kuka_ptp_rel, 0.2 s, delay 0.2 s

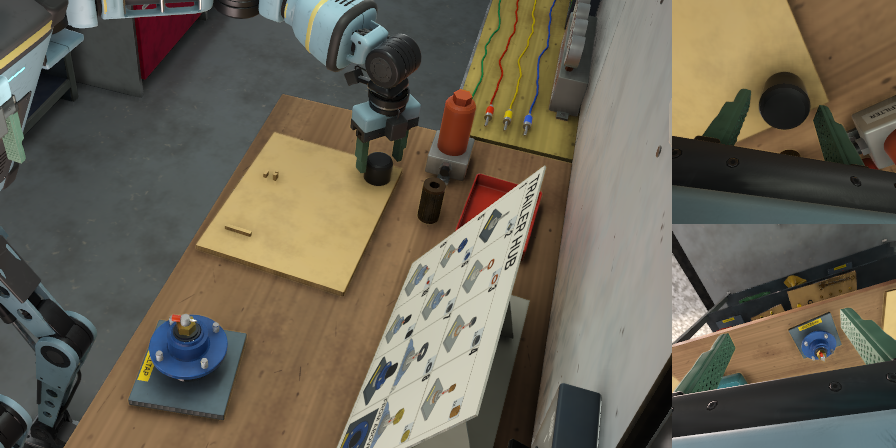R joints 150 43 -79 127 -47 100 -88, 286 -156 331, 0 0 -100, 0 100 0, 110. L joints 114 45 -97 61 93 -83 -24, 615 415 55, 0 1 -100, 64 77 0, 66. Torso joints 424. Base. Camera 889 -693 992, -21 68 -70, 93 36 7

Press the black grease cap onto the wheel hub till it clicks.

R: PTP_REL {A1 0.07, A2 -0.02, A3 0.04, A4 -0.03, A5 0.05, A6 0.03, A7 0.02}
L: PTP_REL {A1 1.16, A2 -0.15, A3 -2.67, A4 -0.03, A5 1.63, A6 1.25, A7 -0.07}
